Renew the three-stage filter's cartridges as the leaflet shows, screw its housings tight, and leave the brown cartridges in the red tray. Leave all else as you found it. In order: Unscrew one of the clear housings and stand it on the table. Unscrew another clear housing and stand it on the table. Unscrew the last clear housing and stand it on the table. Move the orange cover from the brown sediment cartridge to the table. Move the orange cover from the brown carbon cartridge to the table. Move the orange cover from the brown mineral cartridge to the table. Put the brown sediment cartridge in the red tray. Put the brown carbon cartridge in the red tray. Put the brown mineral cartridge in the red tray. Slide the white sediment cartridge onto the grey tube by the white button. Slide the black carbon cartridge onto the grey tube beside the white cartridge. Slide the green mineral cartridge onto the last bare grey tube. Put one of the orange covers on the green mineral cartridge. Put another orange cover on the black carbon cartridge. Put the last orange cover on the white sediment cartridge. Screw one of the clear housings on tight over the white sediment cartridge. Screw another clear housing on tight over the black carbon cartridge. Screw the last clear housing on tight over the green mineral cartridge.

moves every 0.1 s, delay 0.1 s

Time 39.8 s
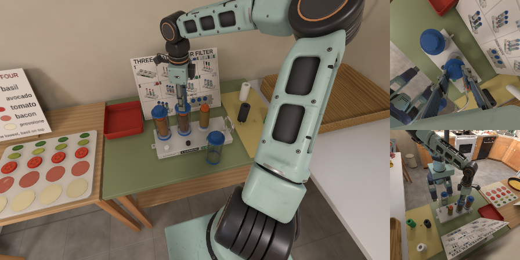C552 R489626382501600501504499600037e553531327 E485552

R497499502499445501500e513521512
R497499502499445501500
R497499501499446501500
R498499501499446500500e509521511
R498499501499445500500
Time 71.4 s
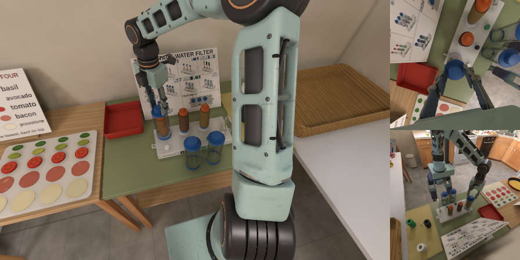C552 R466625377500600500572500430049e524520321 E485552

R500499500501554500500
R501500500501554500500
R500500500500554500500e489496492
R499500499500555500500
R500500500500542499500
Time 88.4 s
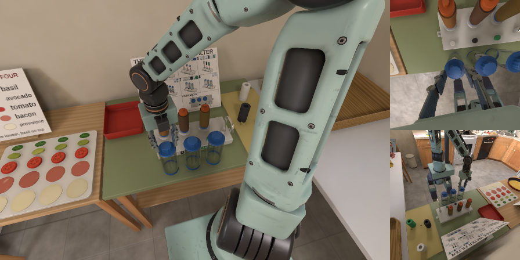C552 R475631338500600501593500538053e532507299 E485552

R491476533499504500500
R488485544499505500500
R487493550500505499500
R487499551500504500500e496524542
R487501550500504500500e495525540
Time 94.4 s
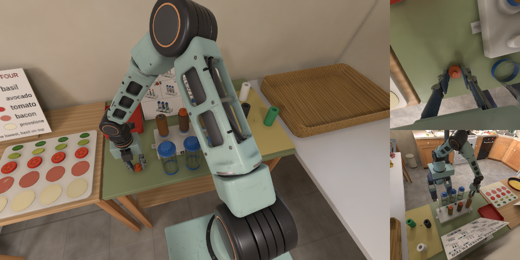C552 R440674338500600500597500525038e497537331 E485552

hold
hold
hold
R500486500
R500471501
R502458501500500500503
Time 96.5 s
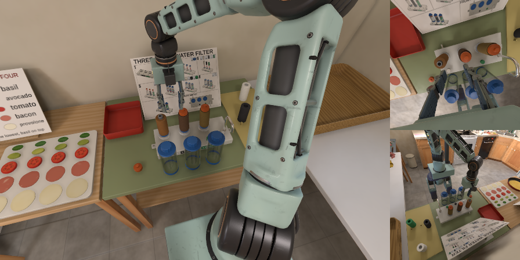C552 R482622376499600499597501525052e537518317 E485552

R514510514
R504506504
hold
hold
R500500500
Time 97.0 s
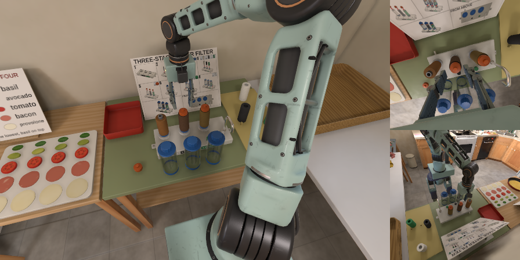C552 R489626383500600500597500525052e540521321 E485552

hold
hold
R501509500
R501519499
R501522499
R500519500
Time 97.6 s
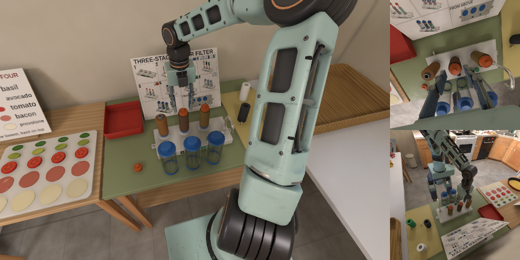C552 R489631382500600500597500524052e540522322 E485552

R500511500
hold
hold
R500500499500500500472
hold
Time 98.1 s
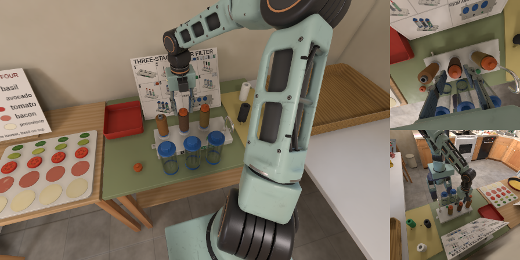C552 R489635383500600500597500525052e540524324 E485552

R500500500
hold
hold
hold
hold
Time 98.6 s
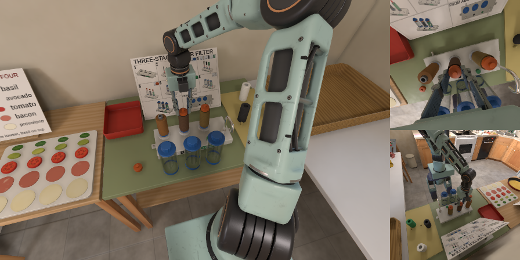C552 R489635383500600500597500525035e540524324 E485552

hold
R500490500
R498479499
R490471494
R479471488e493489488
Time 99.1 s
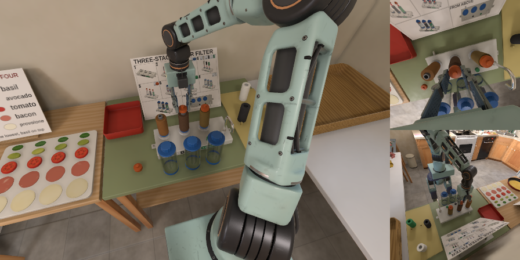C552 R488629382500600500597500524035e540522322 E485552

R467484481e487493494
R459498476e482497499
R456504474e479499501
R456505474e478500502
R457506474e478501503
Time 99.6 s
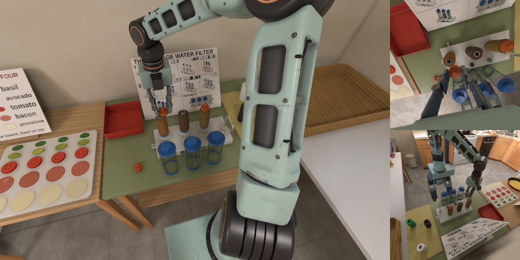C552 R468624370501600500597499525035e531518319 E485552

R458509475e478504505
R463519478e478508509
R468530481e477512513
R472539483e477516515
R475542485e477518515
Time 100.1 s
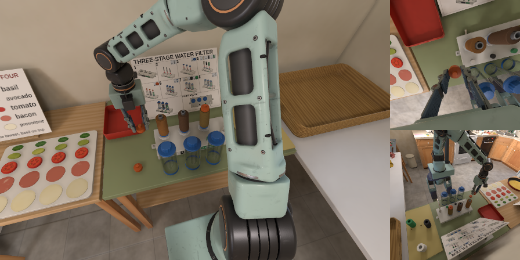C552 R448635358501600500597499525035e518522324 E485552

R478542487e476520514
R480544488e475521513
R486546492e477522513
R492548495e480524514
R497542498e485522512
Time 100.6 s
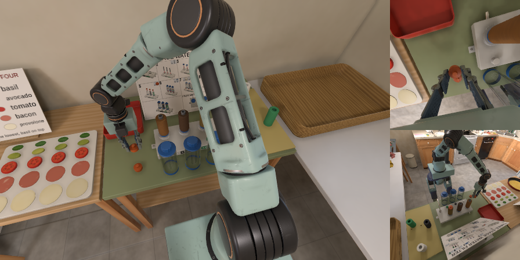C552 R437660352501600499597500525035e504534332 E485552

R499534500e489518509
R500522500e493512506
R500514500e496507503
R501506500e498503501
hold
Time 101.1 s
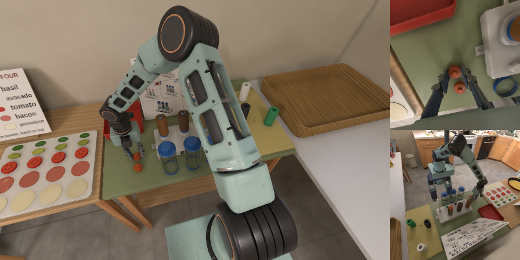C552 R437674352500600500597500525035e498543337 E485552

hold
R500500500500500500514
hold
hold
hold
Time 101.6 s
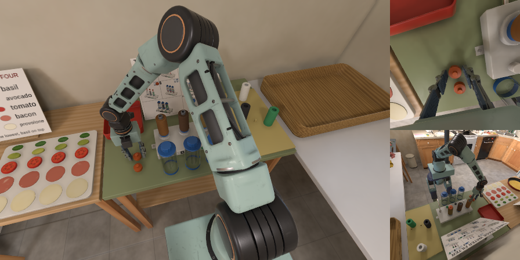C552 R437674352500600500597500525049e498543336 E485552

hold
hold
R500487501
R500472501
R501459500500501500503
R503452501e518475487
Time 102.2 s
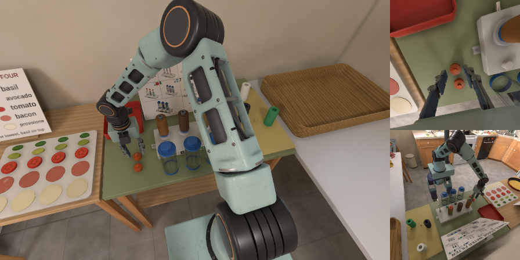C552 R437666352500600500597500524049e500540335 E485552

R510451505e524476487
R518454509e527477486
R523455511e528477485
R526457512e527479484
R528458514e527481483
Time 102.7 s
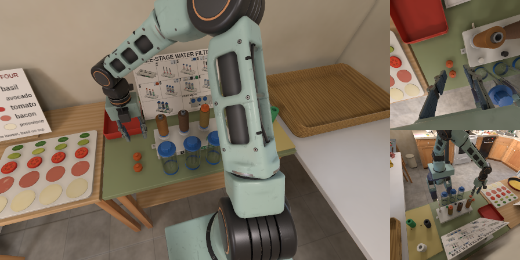C552 R445640356499600500597501524052e513526326 E485552

R531463515e526484484
R537473519e526488487
R543484522e525492490
R546492524e525496493
R547495523e524497495
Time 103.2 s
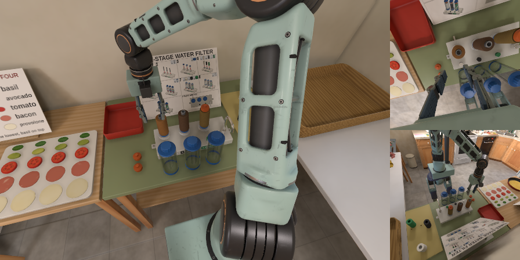C552 R465625366499600500597501524052e528517318 E485552

R547496523e523498495
R547496523e521500496
R547496524e521501497
R546497523e520503498
R546498523e519504499
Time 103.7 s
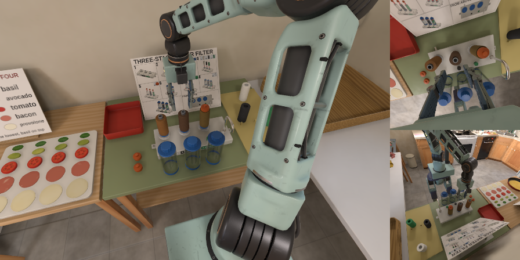C552 R491622378499600500597501524052e541517315 E485552

R545500523e518506501
R539506519e516507504
R530511515
R516510508
R505506502
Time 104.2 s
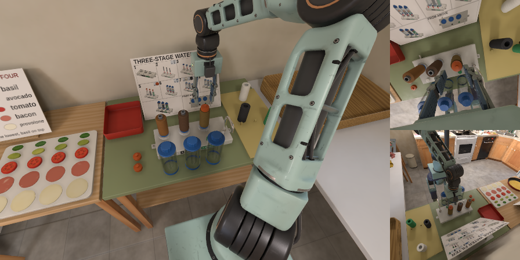C552 R512625388500600499597500524052e550521317 E485552

R500502500
hold
hold
hold
hold
R500510500
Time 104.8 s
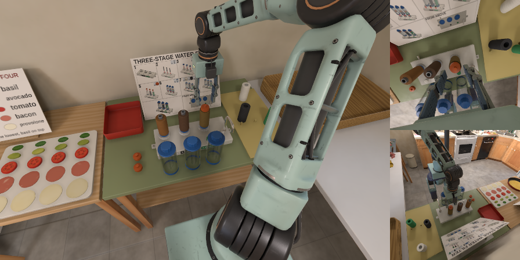C552 R512626389500600500597500524052e550521318 E485552

R500519500
R500522500
R500519499501499500500
R500511499
R500503500
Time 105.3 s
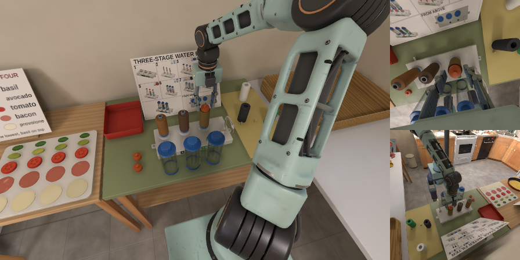C552 R513635388500600500597500525052e551524321 E485552

hold
R500500500500500500472
hold
hold
hold
hold
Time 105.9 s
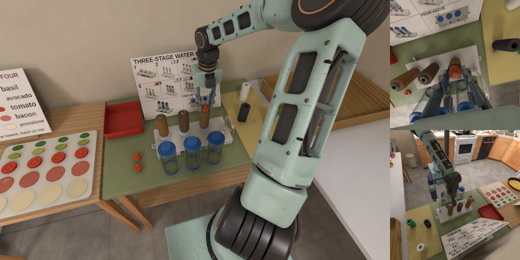C552 R513635389500600501597500525036e551524321 E485552

hold
hold
hold
R500489500
R498478500
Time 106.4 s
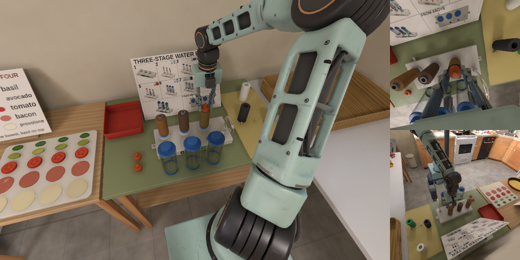C552 R513635388500600500597500525035e551524321 E485552

R489471496e496491491
R477471493
R463482489
R453496486
R451503485
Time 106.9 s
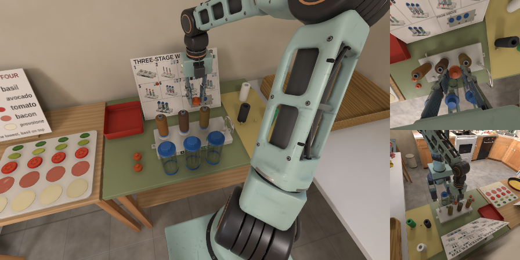C552 R500623385500600501597499524035e546519317 E485552

R451503485e481503509
R451503485
R452503486
R452503486
R452503485
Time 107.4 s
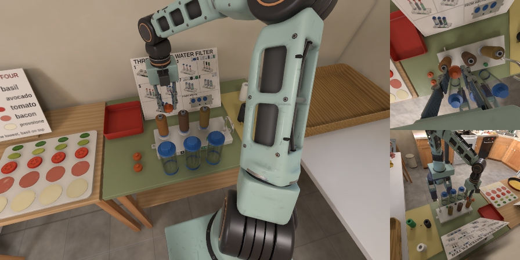C552 R473625377501600500597499524035e533520321 E485552

R451503485
R452505486e474511511
R456515487
R461526489
R469537491500500501500
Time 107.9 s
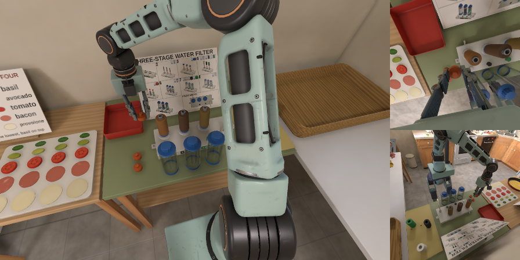C552 R447630369501600500597499524035e518525327 E485552

R477544493
R480547494e481524516
R482547495
R487549496
R492549497
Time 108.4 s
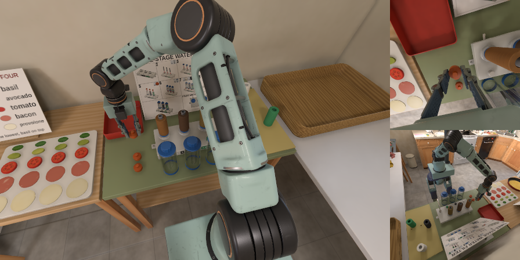C552 R435654365501600500597500524035e505538335 E485552

R496543499
R499535500
R501523501e497514507
R501514500
R500506500
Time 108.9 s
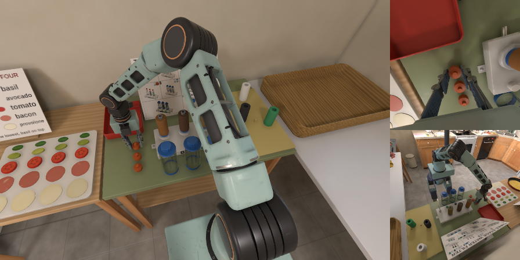C552 R434673365500600500597500524035e499549340 E485552

hold
hold
R500500500500500500514
hold
hold
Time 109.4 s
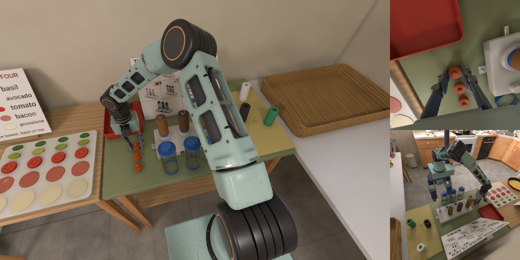C552 R433674365500600500597500525041e498550341 E485552

hold
hold
hold
R500487500500500500511
R500473500
R502461500502500501500
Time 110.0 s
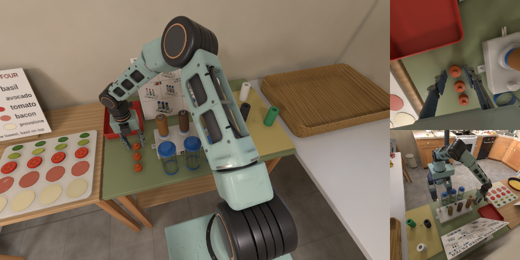C552 R433670365500600500597500524055e499549340 E485552

R503454501504500501500
R509451503504500501500e518468483
R514452505504500501500e522470483
R518454507504500501500e523471480
R520455506504500500500e522472478
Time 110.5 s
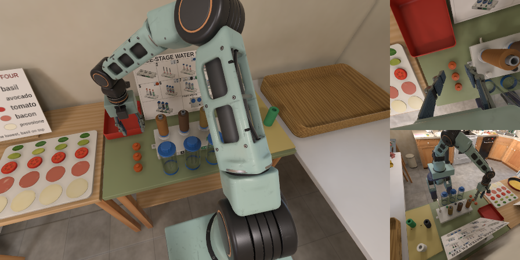C552 R438645367497600508597501524060e507532331 E485552

R524456508504500500500e524473477
R528462510504500501500e525476477
R536476513504500501500e526481479
R542491515504500501500e525486483
R540502515503501501500e521491488
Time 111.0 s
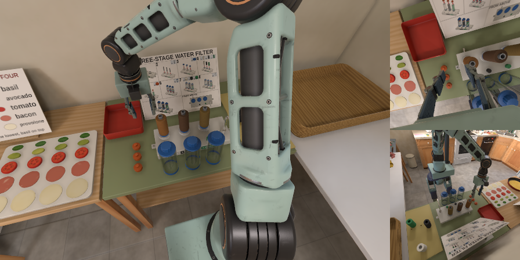C552 R452627371496599516597500525060e521518318 E485552

R532508512503500500500e515495493
R517508506
R506506502
hold
R500501500
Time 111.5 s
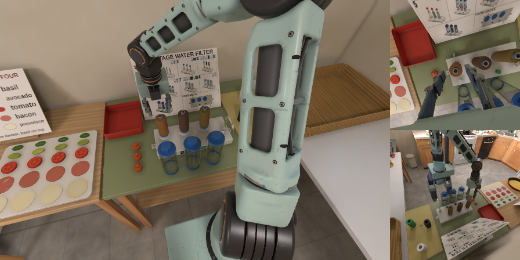C552 R466629376495598520597500525060e528515315 E485552

hold
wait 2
R500509500
R500517499
R500523498
R500523499
